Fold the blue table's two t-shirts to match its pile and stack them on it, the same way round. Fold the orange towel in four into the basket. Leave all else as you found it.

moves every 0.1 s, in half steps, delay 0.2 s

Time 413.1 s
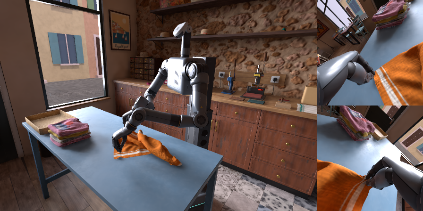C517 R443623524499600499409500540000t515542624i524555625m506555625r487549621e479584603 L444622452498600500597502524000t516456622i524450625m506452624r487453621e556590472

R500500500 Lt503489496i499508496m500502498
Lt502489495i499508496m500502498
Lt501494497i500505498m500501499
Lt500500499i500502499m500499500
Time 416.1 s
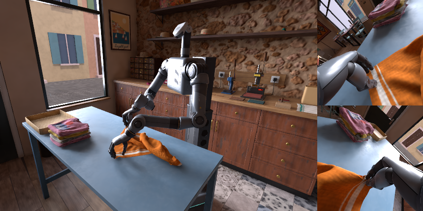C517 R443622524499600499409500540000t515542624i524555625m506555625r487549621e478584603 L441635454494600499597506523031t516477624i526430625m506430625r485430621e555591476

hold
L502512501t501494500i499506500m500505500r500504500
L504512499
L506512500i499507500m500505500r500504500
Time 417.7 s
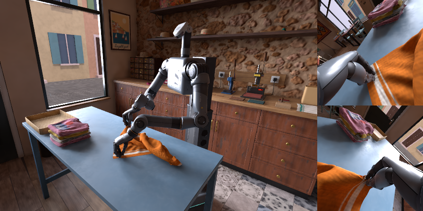C517 R443622524499600499409500540000t515542624i524555625m506555625r487549621e478584603 L444635455494600499597506523000t516461624i524450625m506450625r487448621e558591477

Lt504471487i499517493m500508496
Lt506463480i498523489m500513494
Lm500512494
hold
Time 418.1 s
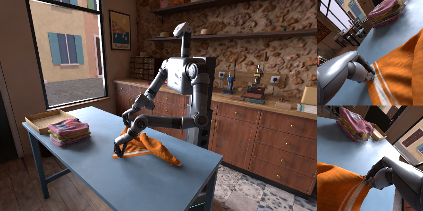C517 R443622524499600499409500540000t515542624i524555625m506555625r487549621e478584603 L444636455494600499597506523000t516456623i524450625m506451624r487453621e558591477

hold
L503508499
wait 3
L505488498
L505468498
L503454497
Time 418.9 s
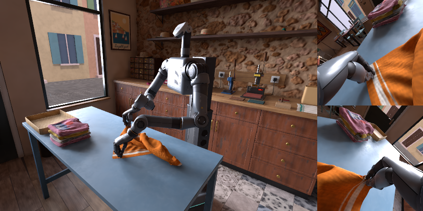C517 R443623524499600499409500540000t515542624i524555625m506555625r487549621e478584603 L444635455494600499597506523000t515456623i524450625m506451625r487453621e559591477

L503452499
L503452499
L503456499t501503500i500498500m500497500r500496500
L503472499
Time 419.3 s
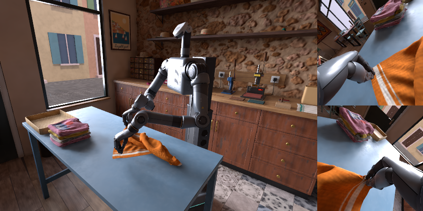C517 R443622524499600499409500540000t515542624i524555625m506555625r487549621e478584603 L445625455494600499597506523000t515456623i524450625m506451625r487453621e559591475

Li500498500m500497500
Lt500496498i500502499m500499500
Lt500497498
Lt500496499m500501500
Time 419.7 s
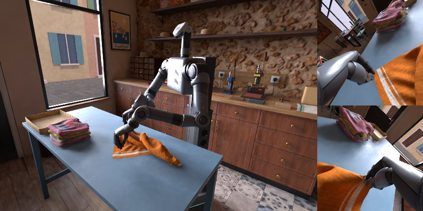C517 R443623524499600499409500540000t515542624i524555625m506555625r487549621e478584603 L445621454494600499597506523000t516458623i524448625m506448625r487449621e559590474

hold
L498502499500502500500t501499500i500500499m500499500r500498500
L496506499t500508500i501492501m500491501r499491500
L496510501501502498500t500518500i501486501m500483501r498482500
L496514501501502496500t500521500i502483500m500482500r499485500
L494518500501502496500t500515500i501486499
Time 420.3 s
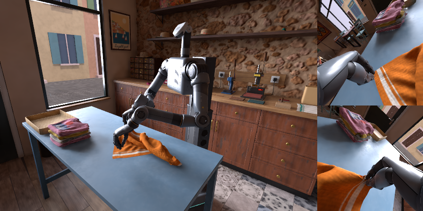C517 R443623524499600499409500540000t515542624i524555625m506555625r487549621e478584603 L445622454495600499598505521008t516465623i525441625m506440626r486440621e558590474

L492518499501502496500i501492499m500494499r499494500
L492516499501502496500t501502500
L491516501501504496500t501500500i500500501
L493518502i500501500
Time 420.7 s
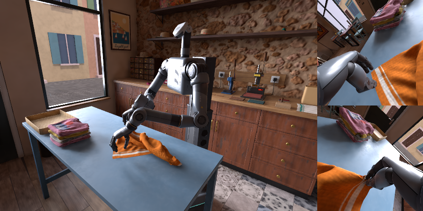C517 R443623524499600499409500540000t515542624i524555625m506555625r487549621e478584603 L443626454498600500598502520035t516479623i526427624m506428625r485429621e556590473

L492516499499502496500i500501500
L494514500499502496500
L494512500501502498500
L496508499
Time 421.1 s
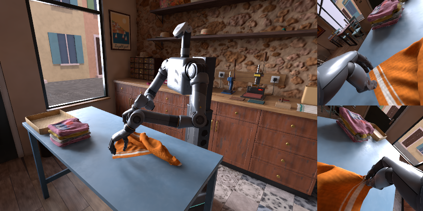C517 R443623524499600499409500540000t515542624i524555625m506555625r487549621e478584603 L441629454501600501598499518034t517479623i526428625m506428625r485428621e553589472

hold
hold
hold
L502510501
L502520501
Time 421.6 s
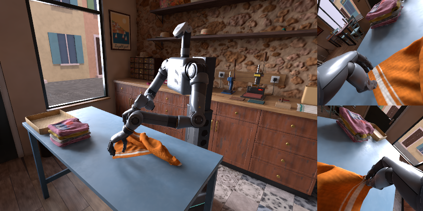C517 R443623524499600499409500540000t515542624i524555625m506555625r487549621e478584603 L441631454501600501598499517034t517479623i526428625m506428625r485428621e553589472

L502526501
L502522501
L502514501
hold
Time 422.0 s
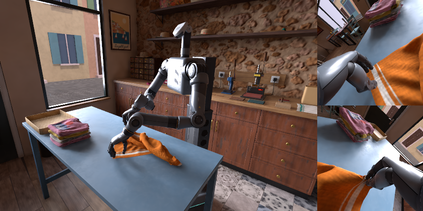C517 R443623524499600499409500540000t515542624i524555625m506555625r487549621e478584603 L441635454501600501598499517034t517479623i526428625m506428625r485428621e553590473

hold
Li500499500
Lt500498500i500502500m500503500r500503500
L504506501t500496500i500504500m500505500r500505500
L506506500
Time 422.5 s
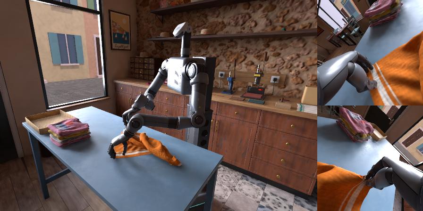C517 R443623524499600499409500540000t515542624i524555625m506555625r487549621e478584603 L441636454500600501598500517033t517478623i526429625m506428624r485429621e553590473

L508506501t500496500i500505500m500505500r500505500
L508506501t500497500i500505500m500505500r500505500
L508506501t500497500i500505500m500505500r500505500
L508506501t500497500i500505500m500505500r500505500
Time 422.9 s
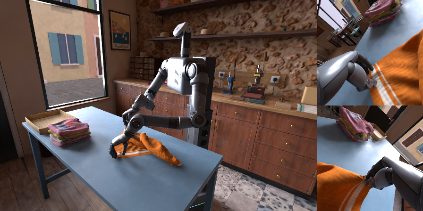C517 R443623524499600499409500540000t515542624i524555625m506555625r487549621e478584603 L442636455500600501598500517022t517474623i525434625m506436624r486436621e554590473

L508506501t500497500i500505500m500505500r500505500
Lt500497500i500505500m500505500r500505500
L506506500t500496500i500505500m500505500r500505500
L509506499t500496500i500505500m500505500r500505500
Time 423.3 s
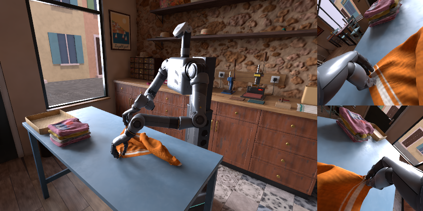C517 R443623524499600499409500540000t515542624i524555625m506555625r487549621e478584603 L443636455500600501598500517013t517470623i525440625m506442624r486442621e555590474

L509506499t500496500i500505500m500505500r500505500
L508506501t500496500i500505500m500505500r500505500
L508506501t500496500i500505500m500505500r500505500
L508506501t500496500i499505500m500505500r500505500
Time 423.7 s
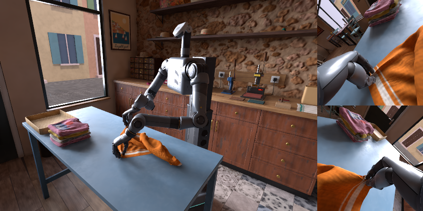C517 R443623524499600499409500540000t515542624i524555625m506555625r487549621e478584603 L444636455500600501598500517002t517466623i524446625m506448625r487448621e556590474

Lt500495500i499506499m500505500
Lt500493500
Lt502485496i499509497m500505498
Lt503471488i499517493m500509495
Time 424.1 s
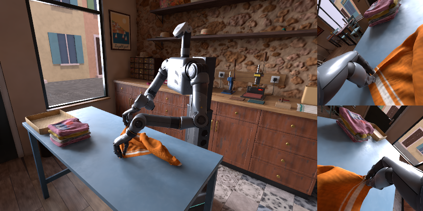C517 R443622524499600499409500540000t515542624i524555625m506555625r487549621e478584603 L445635455500600501598500517000t516466625i524449625m506450626r487452621e557590474

Lt505461481i498523489m500513493
hold
hold
Li498522489
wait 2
R493484502500496500500 L507488498
R488466504500490500500 L510466497500500500500
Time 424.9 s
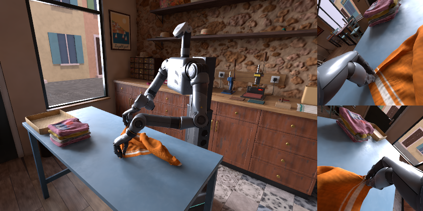C517 R443623524499600499409500540000t515542624i524555625m506555625r487549621e478584603 L445635455500600501598499517000t516465624i524450625m506450625r487452621e557590474

R485448507500484500500e474482519 L512438496
R481434512502480501500 L515420495499500504500
R481424512501478504500 L514412496500500506500
R484424509499478508500 L513412498500500506500
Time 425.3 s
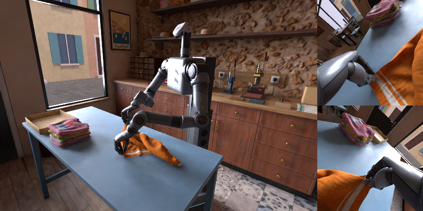C517 R440612525499600500405499530000t515542624i524555625m506555625r487549621e474581606 L447624454499600500598501517000t516465625i524450625m506450626r487452621e559589472

R484426509500478511500 L513412498498500506500
R484426509500478511500e469472521 L511412500497498508500
R485424507500478511500e469470521 L510412501497498509500
R487426508501478509500e472472518 L510414501497498509500
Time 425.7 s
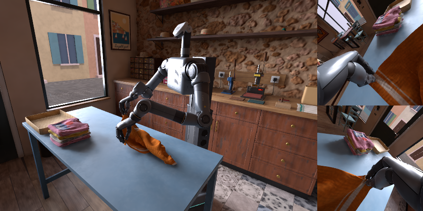C517 R437598527493600499401493516000t515542624i524555625m506555625r487549621e468576611 L450607453495600499598506518000t516465624i524450625m506450626r487452621e561588469

R487426508501478509500e474472518 L511414500497498509500
R487424508500478511500 L511412500497498509500
R487424508500478511500 L511412500499498510500
R488426509500478511500 L510414501499498510500
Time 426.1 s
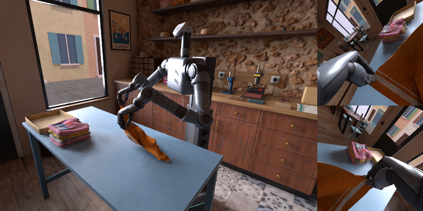C517 R433581529486599498401486499000t515542624i524555625m506555625r487549621e462569615 L452587453487599496597514519000t516465624i524450625m506450626r487452621e560586466

R490426509500478511500 L508412503497498509500
R490424509500480511500e479468516 L508412503497498509500
R491424507500480511500e478466514 L510414501497498509500
R492424506501478509500e481468512 L510414501497498509500
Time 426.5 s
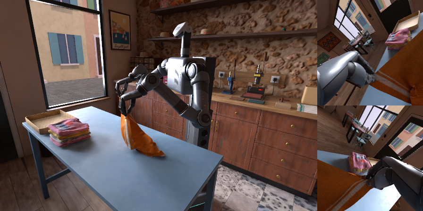C517 R430562531478597495405477480000t514542624i524555624m506555625r487549621e458563618 L454565454478597494595523521000t516465624i524450625m506450626r487452621e554584462

R493424508501478509500 L508412501497498509500
R493426508499480510500 L506416500497498508500
R495440507499484508500 L506432500497498508500
R496456505500490506500 L504450499498498506500
